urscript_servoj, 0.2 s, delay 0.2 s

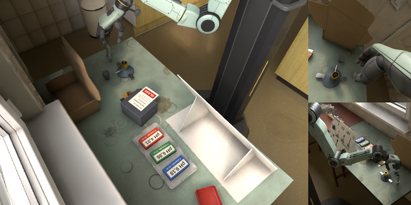R joints 39 8 108 16 -83 -25, 526 -271 162, -1 0 -100, 98 -20 -1, 39, tips 20 27 148, 31 85 150, 8 85 150, -14 48 80. Torso joints 732. Camera 782 594 855, -29 -52 -80, -87 49 0
servoj([0.6879, 0.1396, 1.8804, 0.2839, -1.4423, -0.4378])
rq_move(169)
set_thumb([0.020, 0.027, 0.148])
set_index([0.031, 0.085, 0.150])
set_middle([0.008, 0.085, 0.150])
set_ring([-0.014, 0.048, 0.080])
set_torso([0.732])

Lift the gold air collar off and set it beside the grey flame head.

servoj([0.5360, -0.0394, 1.8937, 0.0642, -1.2180, -0.1048])
rq_move(168)
set_index([0.031, 0.086, 0.150])
set_middle([0.008, 0.086, 0.150])
